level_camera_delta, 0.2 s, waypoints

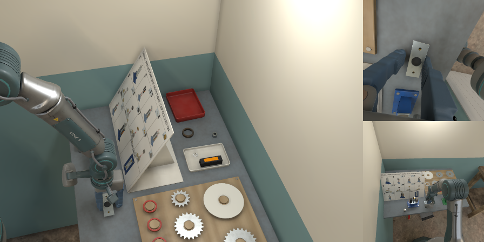R -208 1131 678, -10 99 -3, -96 -11 -25, 41. Base. Camera 1145, 3 73 68, 100 -4 0

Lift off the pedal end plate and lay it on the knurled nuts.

R500500500500500500505 B500500500
